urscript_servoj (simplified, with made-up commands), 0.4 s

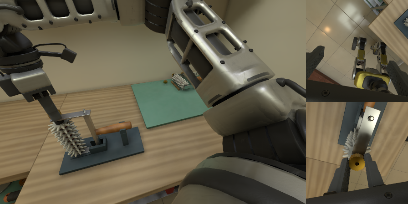R joints 122 18 -110 86 -59 84 150, 452 -51 1059, 0 0 -100, -100 -1 0, 26. L joints -21 147 56 75 140 -115 36, 365 233 1301, 0 0 -100, 0 -100 0, 110. Torso joints 382. Base. Head -46 37. Camera 101 -62 1270, 56 -57 -60, -72 -70 0
right: servoj([2.1322, 0.3135, -1.9130, 1.5002, -1.0274, 1.4724, 2.6249])
right: rq_move(195)
left: servoj([-0.3598, 2.5621, 0.9780, 1.3089, 2.4494, -2.0074, 0.6246])
left: rq_move(0)
set_torso([0.382])
set_base([0.000, 0.000, 0.0000])
set_head([-0.7978, 0.6395])

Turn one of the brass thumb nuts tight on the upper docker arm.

right: servoj([2.1354, 0.3132, -1.9169, 1.5017, -1.0248, 1.4691, 2.6586])
right: rq_move(161)
